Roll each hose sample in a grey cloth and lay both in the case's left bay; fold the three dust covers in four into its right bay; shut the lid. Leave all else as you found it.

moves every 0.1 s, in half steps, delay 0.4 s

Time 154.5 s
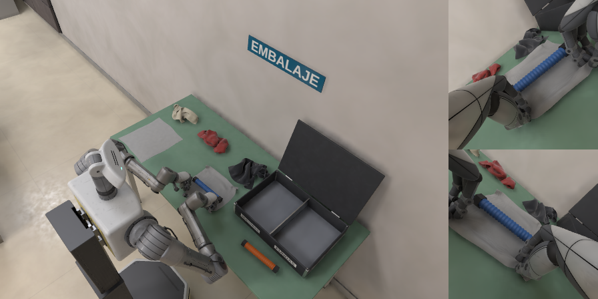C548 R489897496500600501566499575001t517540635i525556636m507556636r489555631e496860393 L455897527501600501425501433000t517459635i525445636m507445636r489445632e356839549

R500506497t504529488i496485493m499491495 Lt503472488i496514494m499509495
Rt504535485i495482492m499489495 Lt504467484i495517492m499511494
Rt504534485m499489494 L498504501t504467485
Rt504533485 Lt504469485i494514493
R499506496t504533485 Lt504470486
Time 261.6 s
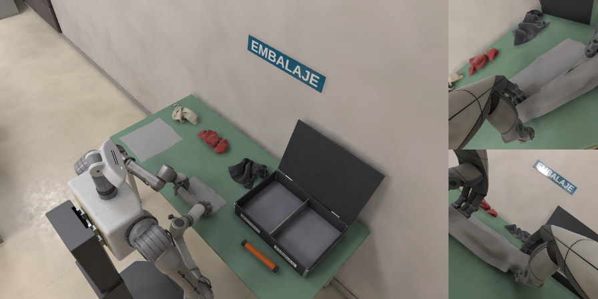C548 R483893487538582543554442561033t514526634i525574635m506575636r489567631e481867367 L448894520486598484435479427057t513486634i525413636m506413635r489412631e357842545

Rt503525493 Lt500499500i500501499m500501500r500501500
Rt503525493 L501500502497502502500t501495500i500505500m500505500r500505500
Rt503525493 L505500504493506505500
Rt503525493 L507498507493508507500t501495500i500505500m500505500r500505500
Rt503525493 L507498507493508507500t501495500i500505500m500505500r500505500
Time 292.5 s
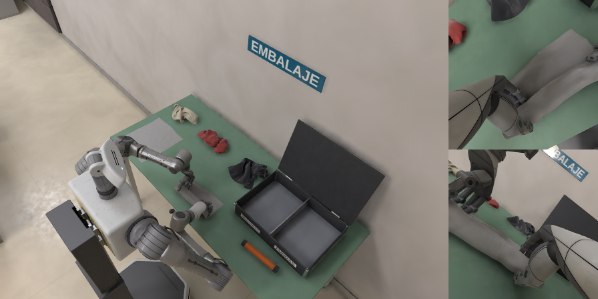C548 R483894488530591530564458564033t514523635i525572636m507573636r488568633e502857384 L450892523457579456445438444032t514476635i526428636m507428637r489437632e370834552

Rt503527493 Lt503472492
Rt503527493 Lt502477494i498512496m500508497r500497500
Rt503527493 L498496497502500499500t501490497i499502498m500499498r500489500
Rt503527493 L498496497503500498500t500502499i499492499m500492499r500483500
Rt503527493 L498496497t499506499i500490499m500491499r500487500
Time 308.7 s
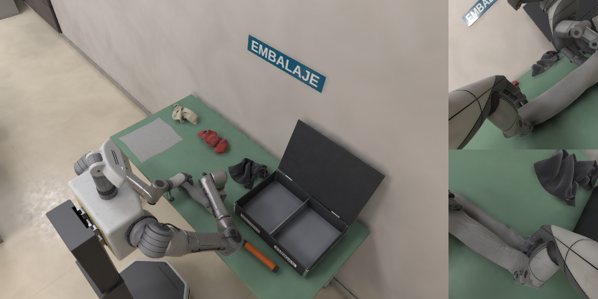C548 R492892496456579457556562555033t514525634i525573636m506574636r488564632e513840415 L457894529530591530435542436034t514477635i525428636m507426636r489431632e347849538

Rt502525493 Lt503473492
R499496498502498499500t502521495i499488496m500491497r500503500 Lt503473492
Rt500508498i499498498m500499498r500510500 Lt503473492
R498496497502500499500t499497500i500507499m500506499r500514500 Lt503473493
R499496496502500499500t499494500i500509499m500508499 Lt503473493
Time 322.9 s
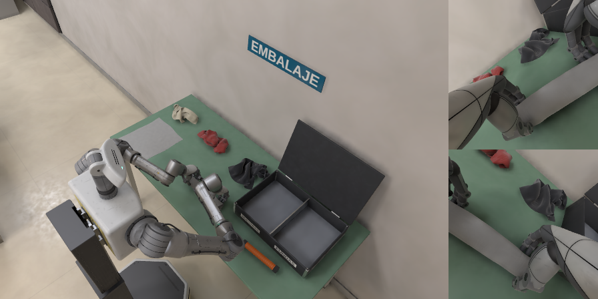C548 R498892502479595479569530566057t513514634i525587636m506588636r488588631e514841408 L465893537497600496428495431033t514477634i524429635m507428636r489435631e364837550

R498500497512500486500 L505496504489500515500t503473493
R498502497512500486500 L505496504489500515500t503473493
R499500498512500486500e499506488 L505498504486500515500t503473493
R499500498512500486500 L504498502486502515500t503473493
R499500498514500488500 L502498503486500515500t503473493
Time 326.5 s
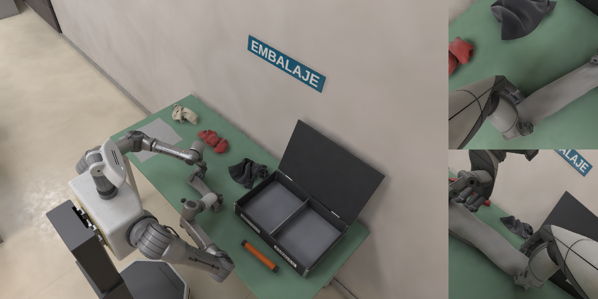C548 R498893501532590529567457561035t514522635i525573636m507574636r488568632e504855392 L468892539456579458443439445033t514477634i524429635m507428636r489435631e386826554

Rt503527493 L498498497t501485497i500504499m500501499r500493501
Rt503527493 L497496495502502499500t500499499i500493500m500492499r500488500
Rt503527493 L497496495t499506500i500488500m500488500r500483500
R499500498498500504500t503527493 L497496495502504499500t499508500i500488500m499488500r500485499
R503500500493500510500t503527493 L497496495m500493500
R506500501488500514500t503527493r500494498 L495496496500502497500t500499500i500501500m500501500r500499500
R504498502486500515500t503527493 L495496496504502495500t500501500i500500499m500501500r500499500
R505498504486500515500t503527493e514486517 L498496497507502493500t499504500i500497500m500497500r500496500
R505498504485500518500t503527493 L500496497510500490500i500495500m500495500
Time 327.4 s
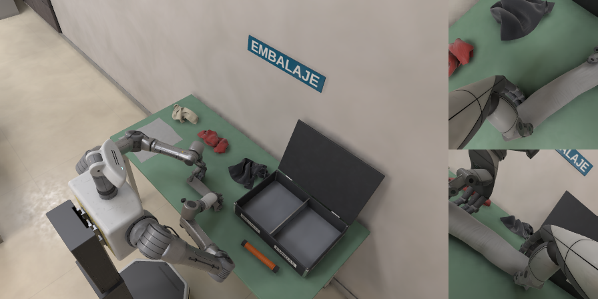C548 R497893501530591527568460561035t514522635i525573636m507573636r488568632e504854393 L467892538456580460441440446050t513482634i525416636m506415636r489417631e385826554

R504498502485500518500t503527493 L499498498511500487500r500496500
R504498502486500515500t503527493 L499500498512500486500
R505498504486500515500t503527493 L499498498512500486500
R505498504487500516500t503527493 L499498498512500486500
R504498502486500515500t503527493e514482520 L499500498511500487500
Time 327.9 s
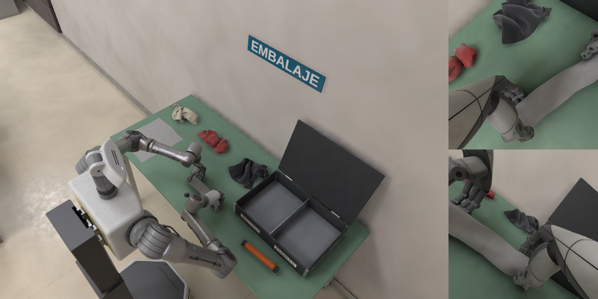C548 R499893502516598515573478565035t514522635i525572636m507574636r488564631e507851397 L467891538461585465437448443058t513486634i525412636m507412636r489412631e381827555

R505496504486500515500t503527493 L499500498511500487500
R505496504487500516500t503527493 L499500498512500486500
R505496504489500515500t503527493 L499500498512500486500
R505496504488500514500t503527493 L499498498512500486500
R505496504486500515500t503527493 L499500498512500486500
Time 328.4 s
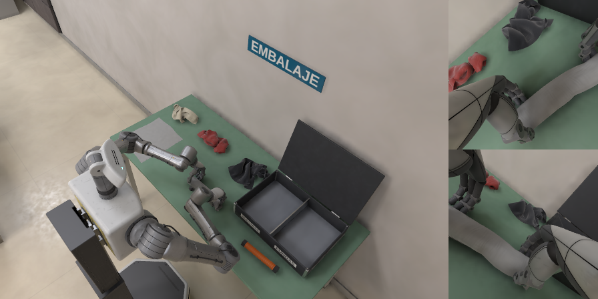C548 R499893503502600501574498567034t514522635i525572636m507573636r488563631e510847402 L468892539472593475431463438059t512487634i525412636m507412636r489411631e375830554

R503496505486500515500t503527493 L499500498512500486500
R505496504487500516500t503527493 L499500498510500486500e485508496
R504498502487500516500t503527493 L499502498510500486500
R505496504488500514500t503527493 L499500498512500486500
R505496504488500514500t503527493 L499500498512500486500
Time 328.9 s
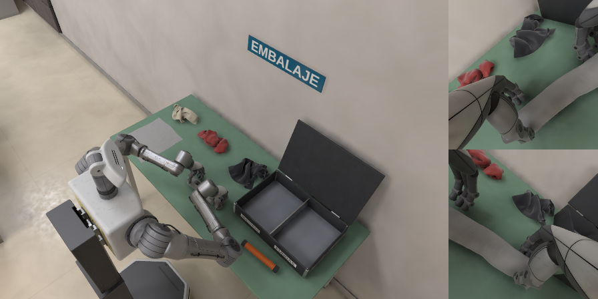C548 R500893504487598489573517566034t514522635i525572636m507573636r488563631e512844407 L468892539485598487427480435059t512487634i525412636m507411636r489411631e370833552

R505496504486500515500t503527493 L500500497512500486500
R505498504487500516500t503527493 L500502497512500486500
R504498502489498515500t503527493 L499502498512500486500
R506498501488498514500t503527493 L499502498512500486500
R504498502486500515500t503527493e504480529 L500502497512500486500
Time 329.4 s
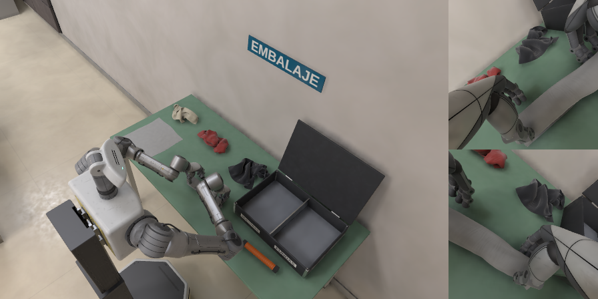C548 R501892504473593476570536562034t514522635i525572636m507573636r488563631e513840413 L469892540498600498426497433059t512487634i525412636m507411636r489411631e365837550

R505498504487500516500t503527493 L499504498511500487500t500499500
R505498504487500516500t503527493 L499504498512500486500
R504500502489500513500t503527493 L499502498511500487500e491510491
Rt503527493 Lt500498500
Rt503527493
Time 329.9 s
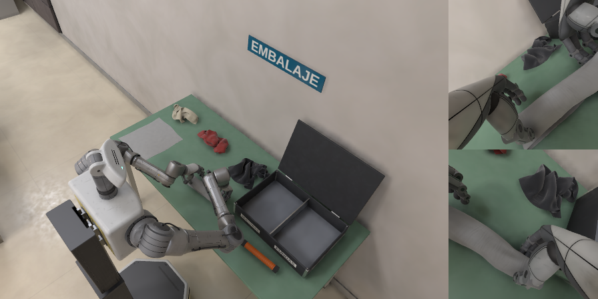C548 R502892505460584464563554556034t514523635i525573636m507573636r488563631e514836420 L469893540510599509426514434060t512488634i525412636m507411636r489411631e360841546

R499498496501498502500t503527493
Rt503527493
Rt503527493
R499498498t503527493 Lm500501500
Rt503527493 L497498495503498498500t501496500i500504500m500504500r500504500
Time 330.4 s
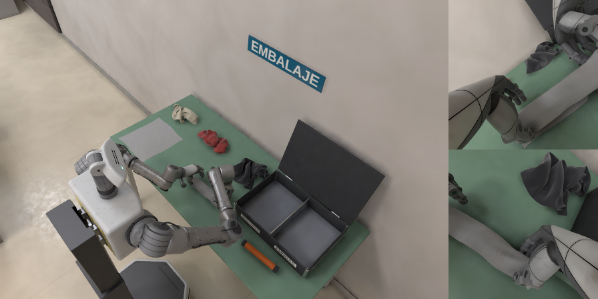C548 R503892506454579459559561553034t514523635i525573636m507573636r488563631e513835423 L470893541517598515427522435059t512487634i525412636m507411636r489411631e359843545

Rt503527493 L493498490505496494500t501495500i500505500m500505500r500505500
Rt503527493 L489500488509496491500i500505500m500505500r500505500
Rt503527493 L488500486509496491500t501495500i500505500m500506500r500505500
Rt503527493 L490498490509496491500t501493500i500507500m500508500r500507500
Rt503527493 L495500493509498491500t501491500i500510500m500510500r500510500
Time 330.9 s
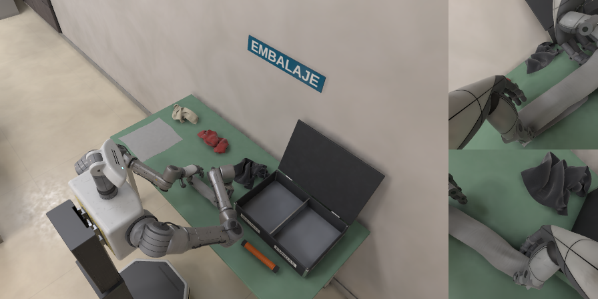C548 R503892506454579459558562553034t514523635i525573636m507573636r488563631e513835423 L469893540518597517429525434054t513485634i525415636m507415636r489414631e358844544

Rt503527493 L498500497510500490500t502489500i500511500m500511500r500511500
Rt503527493 L498500497509500489500t502489500i500506500m500506500r500511500
Rt503527493 L498500497507500493500t501496500i500506500m500507499r500505500
Rt503527493 Lt501493499i500506499m500505498r500505500
Rt503527493 Lt502484496i499511497m500508497r500507500
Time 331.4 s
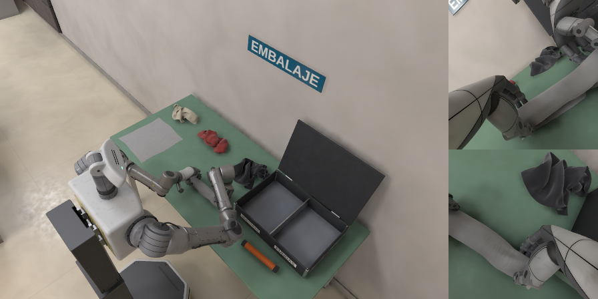C548 R503892506454579459558562553034t514523635i525573636m507573636r488563631e513835423 L467893539526593525433536435035t514477634i525426636m507425636r489425631e354848540

Rt503527493 Lt503475493i498515495m499510496
Rt503527493 Lt503473493
Rt503527493 Lt503473493m499510497r500503499
Rt503527493 Lt503473493i499515496
Rt503527493 Lt503473493
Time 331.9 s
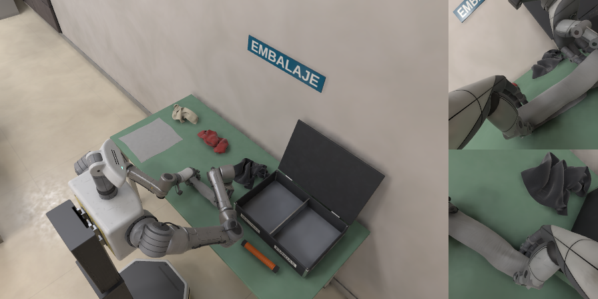C548 R503892506454579459558562553034t514523635i525573636m507573636r488563631e513835423 L467893538529591528434540436034t514478635i525428636m507427636r488433632e353849539

Rt503527493 Lt503473493
Rt503527493 Lt503473493
Rt502523494i499488497m499493498r501502500 Lt503473493
R498496497500498500500t501510498i499499499m500502499r500512501 Lt503473493
R498494497t499496499i500510499m500511499r500515501 Lt503473493
R498494497500498500500t499492499i500513499m500512499r500519500 Lt503473493
R498494497500496500500t498489500i500513500m500511500r500514500 L502498499497500502500t503473493
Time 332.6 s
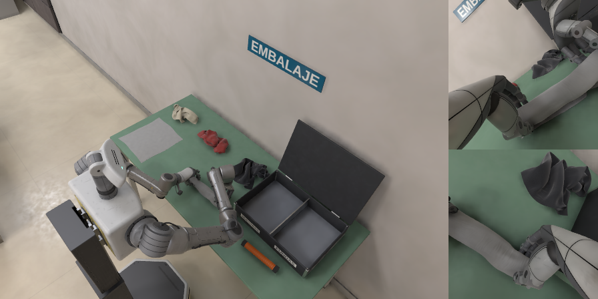C548 R503892506454579459558562553034t514523635i525573636m507573636r488563631e513835423 L467893538529591528434540436033t514477635i525428636m506427636r488434632e353849539

R495496496t500498500i500503500m500501500r500506500 L503496500491500509500t503473493
R496496498500498497500t500500501i500499500m500499500r500502500 L504496502488500514500t503473493
R498496497504498495500t500498500i500501500m500501500r500503500 L505496504486500515500t503473493e523478523
R498496497507498493500t499494500i500505500m500506500r500507500 L505496504486500515500t503473493
R498496497510500490500r500506500 L505494504486500515500t503473493
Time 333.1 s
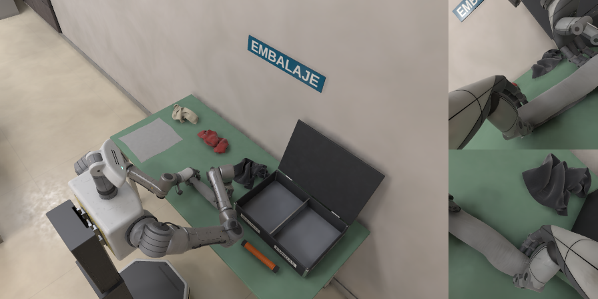C548 R502891505455579458557562554055t513516634i525587635m507587635r488585631e514835423 L467893539527592526434538436033t514477635i525428636m506427637r488435632e354848540

R498496497512500486500 L505494504486500515500t503473493
R500498497512500486500 L505494504486500515500t503473493
R500498497514500488500t500499500 L505494504486500515500t503473493
R499500498514500488500 L505496504486500515500t503473493
R498500497512500486500 L506496505486500515500t503473493
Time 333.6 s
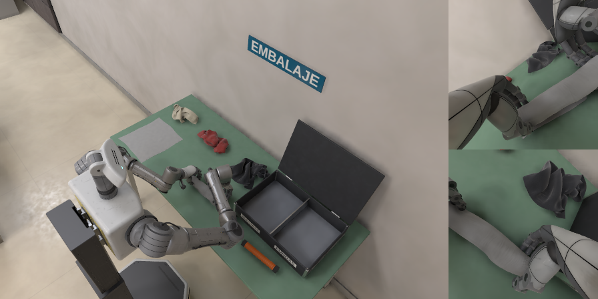C548 R502891505461584462561554558062t512512634i525590635m507590635r488591632e514836419 L468893539514598513430520432033t514477635i525428636m506427637r488435632e360843545

R498498497512500486500 L506494505486500515500t503473493
R500500497512500486500 L505494504486500515500t503473493
R499500498512500486500 L505496504484500516500t503473493e532476517
R499500498514500488500 L507496503486500515500t503473493
R498500497514500488500 L505496504486500515500t503473493
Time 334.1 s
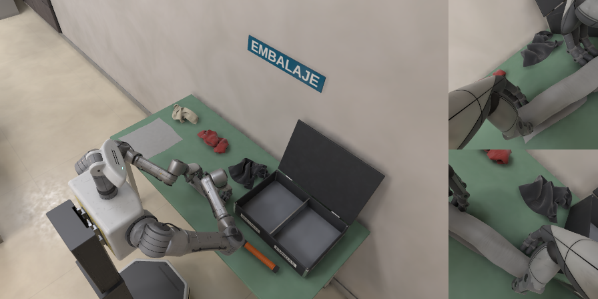C548 R502891506473592473567538564063t512511634i525590635m507591635r488591632e514839414 L469893541500600500428500430033t514477635i525428636m506427637r488435632e366839549

R498500497514500485500 L505498504486500515500t503473493
R499500498514500485500 L505496504486500515500t503473493
R499500498512500486500 L505498504486500515500t503473493
R498500497512500486500e498506487 L505498504486500515500t503473493
R498502497512500486500 L503498505486500515500t503473493
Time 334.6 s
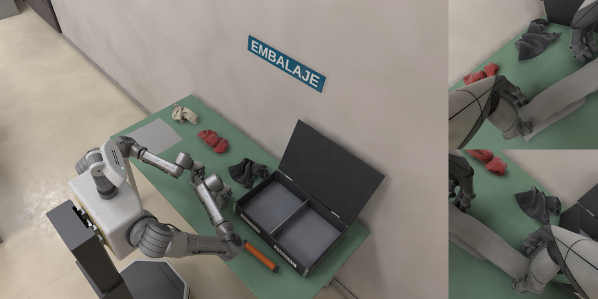C548 R503892506485598485570521568063t512511634i525590635m507591635r488591632e513842409 L471892541486598485430480432033t514477635i525428636m506427637r488436632e373833552

R498502497514500488500 L505496504486502515500t503473493
R499500498514500488500 L505498504486500515500t503473493
R499500498512500486500 L505498504486500515500t503473493
R498502497512500486500 L505498504486500515500t503473493
R499502498514500488500 L505498504486500515500t503473493
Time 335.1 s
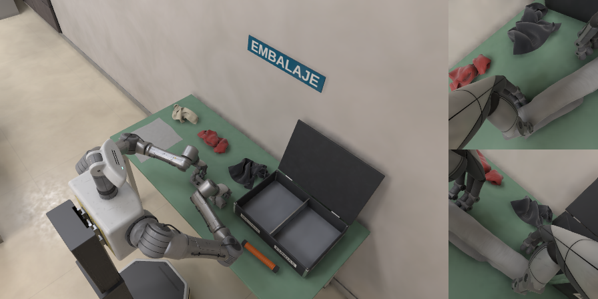C548 R503892506498600497572503569063t512511634i525590635m507591635r488591632e512845404 L471892542472592472434461436033t514477635i525428636m506427637r488436632e380829553

R499502498512500486500 L505500504486500515500t503473493
R498502497512500486500 L503500505488500514500t503473493
R499500498510500490500 L504498502490500510500t503473493
R499500498 Lt503473493
R499500498502500499500 Lt503473493
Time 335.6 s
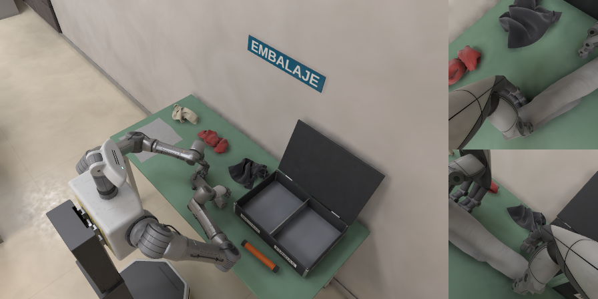C548 R504893507510599510571486569063t512511634i525590635m507591635r488591632e509849400 L473892543459582460441443443033t514477635i525428636m506427637r488436631e389826553

L496498498t503473493
Ri500501500 Lt503473493
R498498497t499496500i500504500m500504500r500504500 L499498498502500499500t502477495i498512496m500508497r500498500
Re505494504 L500496500t501489498i499501498m500499498r500490501
R498498497 L497494500503502498500t499502499i499491499m500491498r500482500
